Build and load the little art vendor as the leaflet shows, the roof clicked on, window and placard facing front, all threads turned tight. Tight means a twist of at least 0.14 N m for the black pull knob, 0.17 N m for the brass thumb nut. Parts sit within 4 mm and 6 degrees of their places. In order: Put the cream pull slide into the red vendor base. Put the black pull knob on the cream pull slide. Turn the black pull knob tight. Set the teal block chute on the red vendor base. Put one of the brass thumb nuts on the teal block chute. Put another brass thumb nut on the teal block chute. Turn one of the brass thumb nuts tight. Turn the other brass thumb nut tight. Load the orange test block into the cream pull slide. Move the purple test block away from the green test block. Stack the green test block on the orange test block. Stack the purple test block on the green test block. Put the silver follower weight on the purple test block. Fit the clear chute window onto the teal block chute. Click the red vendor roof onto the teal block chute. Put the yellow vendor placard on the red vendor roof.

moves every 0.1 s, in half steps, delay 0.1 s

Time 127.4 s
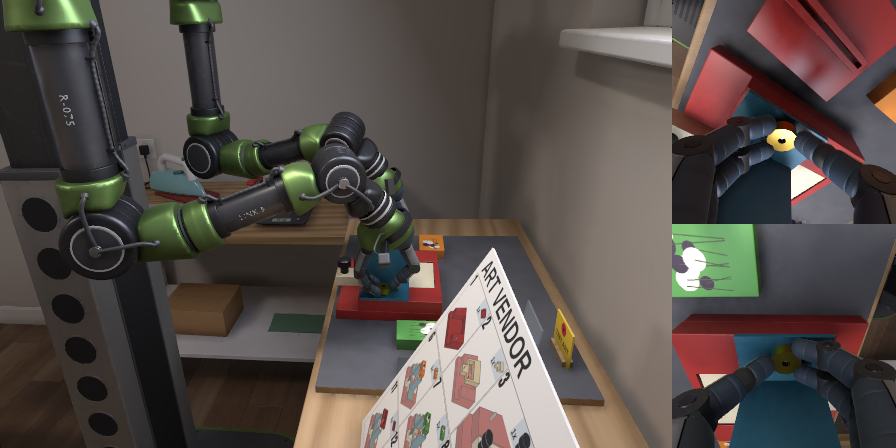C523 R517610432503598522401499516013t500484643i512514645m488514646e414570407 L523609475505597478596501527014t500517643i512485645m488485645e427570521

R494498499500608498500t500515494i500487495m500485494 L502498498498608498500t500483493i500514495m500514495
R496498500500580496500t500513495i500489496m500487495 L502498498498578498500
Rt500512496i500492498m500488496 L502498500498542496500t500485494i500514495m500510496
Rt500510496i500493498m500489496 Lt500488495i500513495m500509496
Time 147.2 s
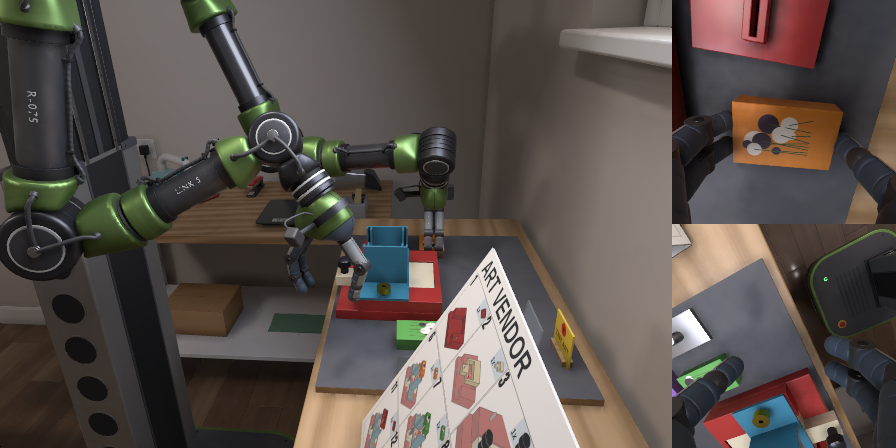C523 R493598412500600500412500547067t500458645i512541647m488541647e396567404 L550620496500600500515500599077t500547645i512454647m488453647e465564507

hold
Lt500487499i500512499m500510499
Lt500489500i500511500m500509500
Lt500490500i500510500m500508500
L498496500t500491500i500509500m500507500
L498482500t500491500
L504468496498506500500
L529456485498532500500t500490500i500510500m500508500
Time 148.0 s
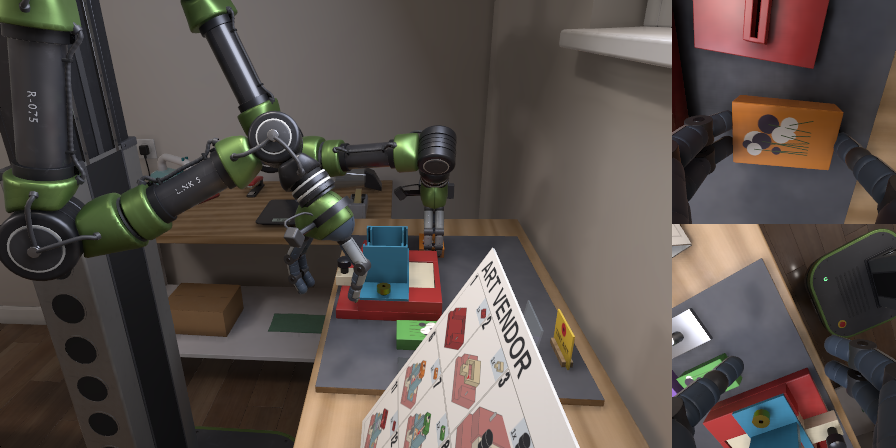C523 R493598412500600500412500547067t500458645i512541647m488541647e396567404 L550618496500600500516500599078t500548645i512454647m488453647e465564507

L557454471500562500500t500489500
L578464455500588500500
L585478445500600498500
L572488432500606498500
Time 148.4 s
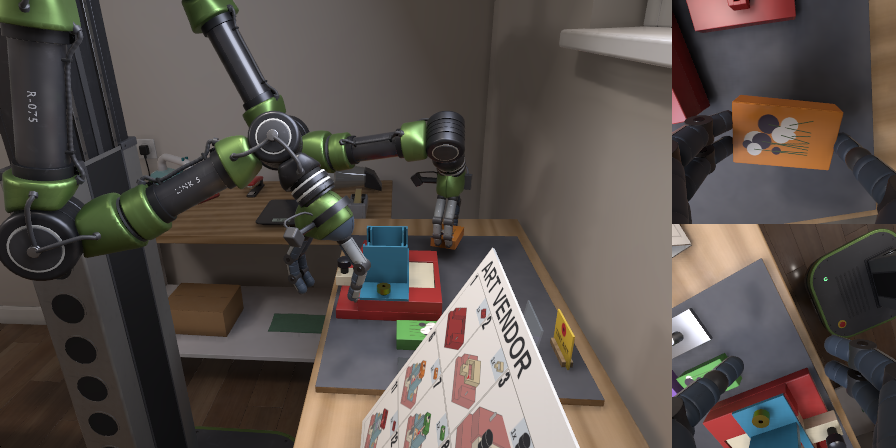C523 R493598412500600500412500547067t500458645i512541647m488541647e396567404 L560612491499600500550501586077t500548645i512454647m488453647e469562505

L553492422500610498500
L524492410498610498500
L501492400498610498500
L485502396498604498500
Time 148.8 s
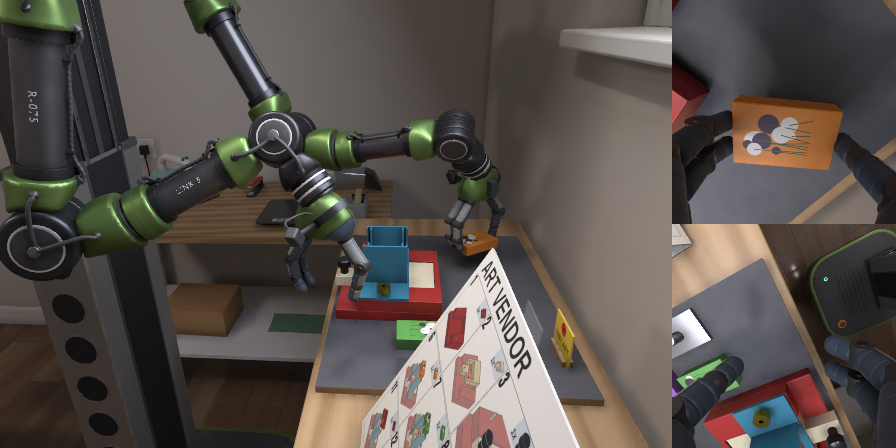C523 R493598412500600500412500547067t500458645i512541647m488541647e396567404 L569611477499600500592501538077t500548645i512454647m488453647e473560502

L478516404498592498500
L482532434498562500500
L489540467
L495532492498510500500
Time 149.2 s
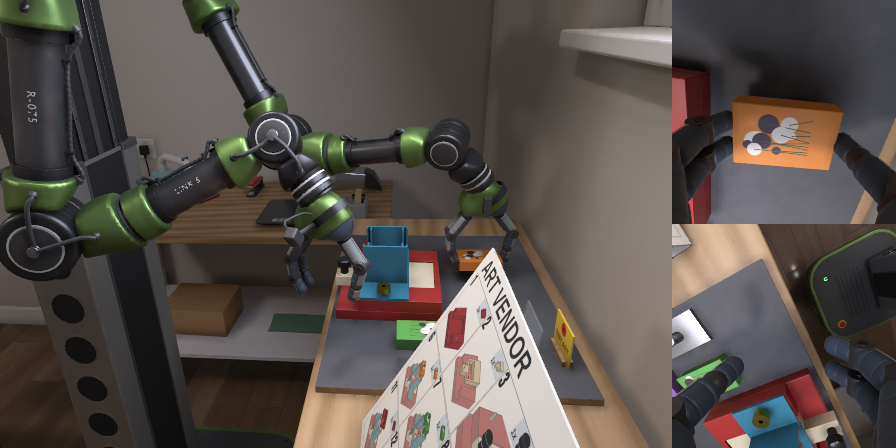C523 R493598412500600500412500547067t500458645i512541647m488541647e396567404 L566614462499600501599501490077t500548645i512454647m488453647e470560500

hold
hold
hold
hold
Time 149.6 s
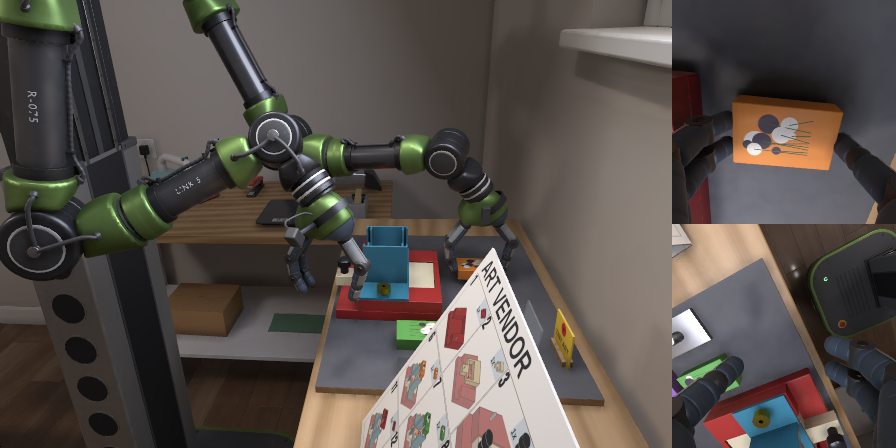C523 R493598412500600500412500547067t500458645i512541647m488541647e396567404 L566617462500600500599500488077t500548645i512454647m488453647e470561500

L496504500498500500500
L496510500496498502500
L496516502
L496514502496498502500
L498510502
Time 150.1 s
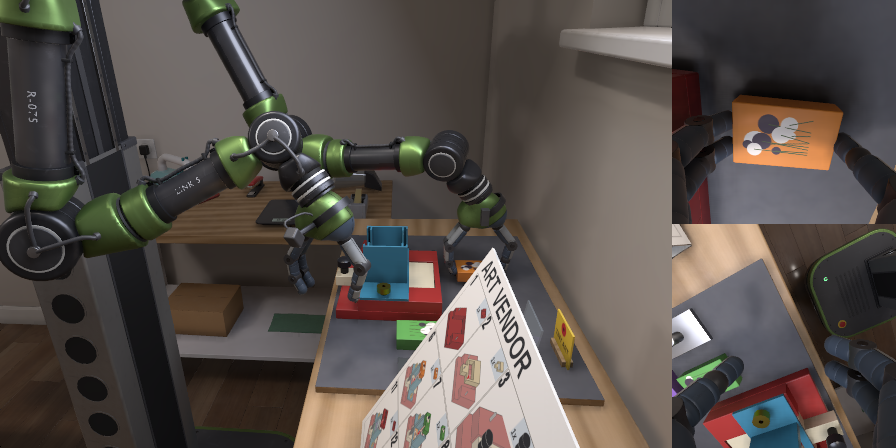C523 R493598412500600500412500547067t500458645i512541647m488541647e396567404 L566619462499600498599501488077t500548645i512454647m488453647e470561501

hold
hold
hold
Lt500495500i500505500m500504500
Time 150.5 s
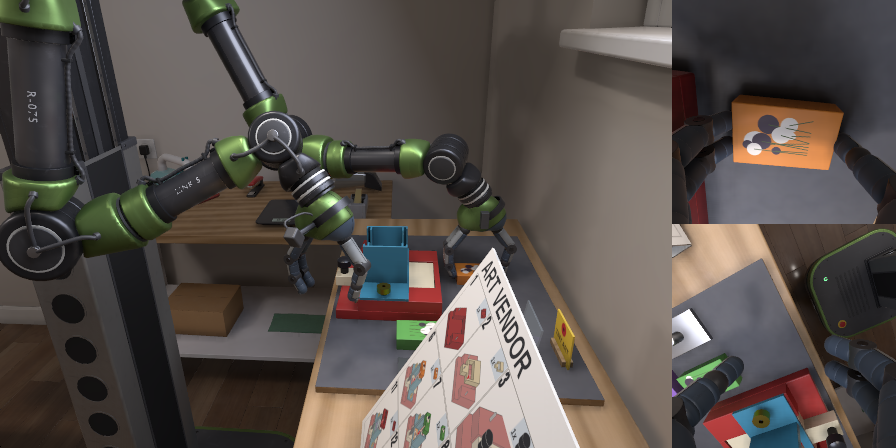C523 R493598412500600500412500547067t500458645i512541647m488541647e396567404 L565620462499600497599501489078t500548645i512454647m488453647e470561501

Lt500500499i500500501m500500501
Lt500502500i500498500m500498500
Lt500503500i500497500m500497500
Lt500504501i500496500m500496500
Lt500506501i500494500m500494500
Lt500505500
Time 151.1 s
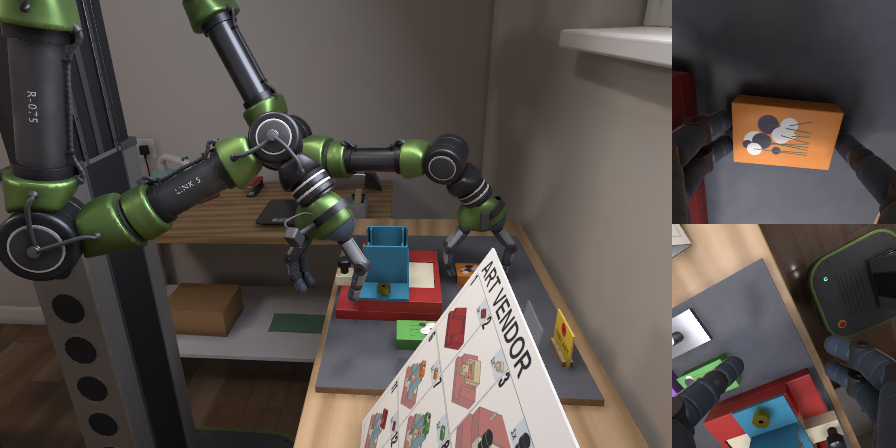C523 R493598412500600500412500547067t500458645i512541647m488541647e396567404 L566620462499600497599501489086t500552645i512450647m488449647e470561501

hold
L498490500
L498474500
L498462500500486500500t500491500i500507499m500507499
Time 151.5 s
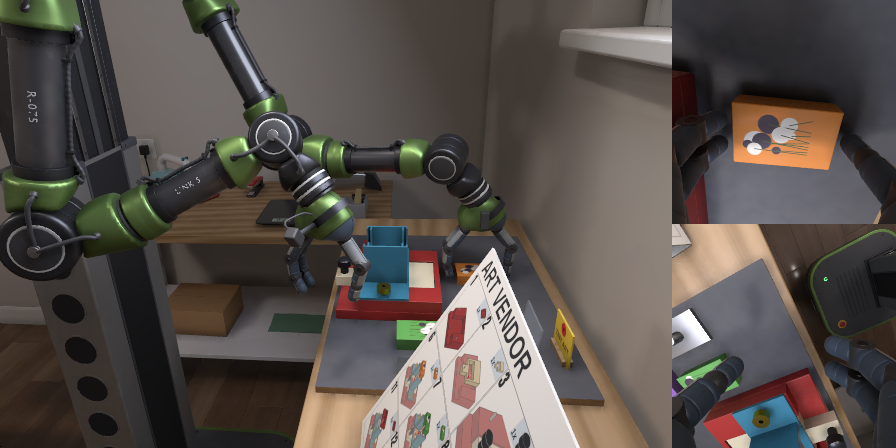C523 R493598412500600500412500547067t500458645i512541647m488541647e396567404 L566620462499600497599501489093t500556645i512446647m488446647e470561501

L498460502500460500500t500488500i500510499m500511499
L498466502502430500500t500488500i500511500m500511500
L498476500502408500500t500496500i500503500m500503500
L498484500502398500500t500491499i500507500m500507500
